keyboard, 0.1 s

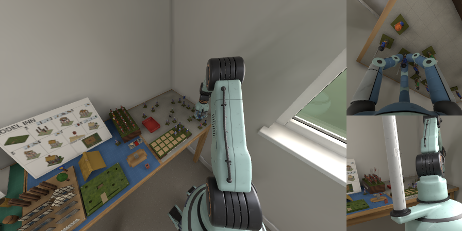R 204 650 615, 0 100 -1, -79 0 62, 8, tips 0 -11 147, 11 6 147, -10 7 146. Base. Head -41 46. Camera 698, 0 72 70, 100 0 0

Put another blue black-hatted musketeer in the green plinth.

> r8 x8 thumb 0 0 -1 middle 0 -1 0
